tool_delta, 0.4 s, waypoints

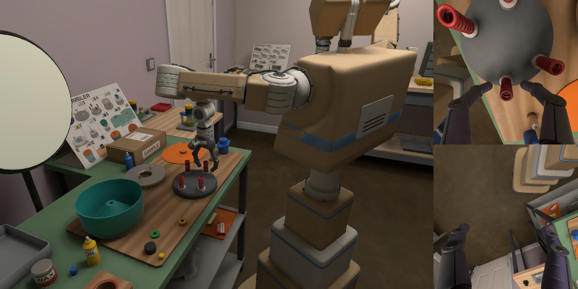R 483 339 1322, 0 100 0, -80 0 -60, 126, tips 0 -74 146, 0 74 147. L -52 574 952, 0 100 1, -80 0 60, 49, tips 0 34 144, 0 -32 145. Base. Camera 1495, -1 45 90, 100 1 0

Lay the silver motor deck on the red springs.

R500499500 L500500500501500501577t500540501i500457502 B500500500
